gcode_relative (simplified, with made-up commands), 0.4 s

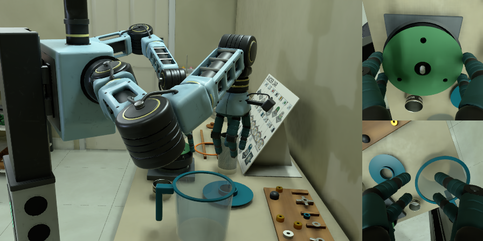R 291 -391 215, 0 0 -100, -87 -50 0, 34, tips 19 -25 131, 19 25 131, -19 25 131, -19 -25 131. L 320 -58 90, 1 1 -100, 87 -50 0, 112, tips 18 64 131, 19 -64 131, -19 -65 131, -19 65 130. Base. Camera -199 -992 521, 48 82 -31, 87 -50 2

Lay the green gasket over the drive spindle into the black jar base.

T1 G91 G1 X0.0 Y0.0 Z0.0 A0.0 B0.0 C0.0 S33.4
T2 G91 G1 X0.1 Y0.5 Z-4.1 A-0.3 B0.5 C0.0 S97.8
